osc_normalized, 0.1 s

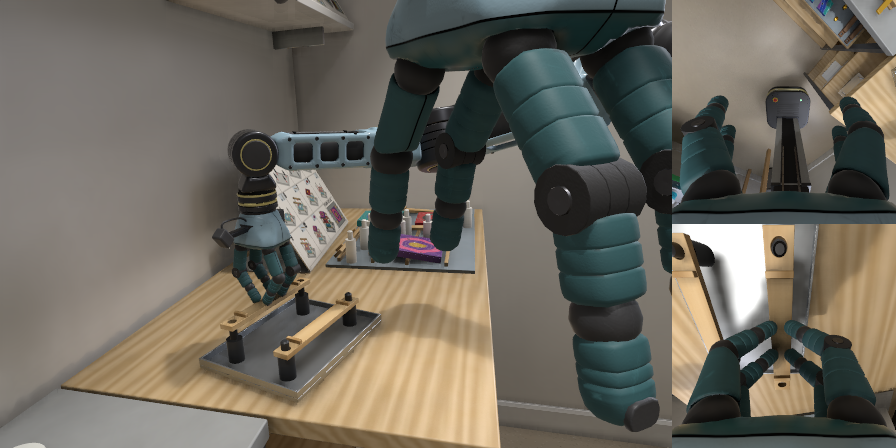R 496 -506 84, 0 -1 -100, 62 -78 1, 6, tips 18 -14 130, 19 8 131, -19 8 132, -19 -14 131. L 497 40 303, 0 0 -100, 0 -100 0, 112, tips 19 66 131, 19 -66 131, -19 -66 131, -19 66 131. Base. Camera 612 177 372, -32 -91 -26, -94 35 -6

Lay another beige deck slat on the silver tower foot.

[0.001, 0.002, -0.016, 0.000, 0.000, 0.000, 1.00, 0.000, 0.000, 0.000, 0.000, 0.000, 0.000, 0.000, 0.000, 0.000, 0.000, 0.000, 0.000, 0.000, 0.000, 0.000, 0.000, 0.000, 0.000, -1.00, 0.000, 0.000, 0.000, 0.000, 0.000, 0.000, 0.000, 0.000, 0.000, 0.000, 0.000, 0.000, 0.000, 0.000, 0.000]
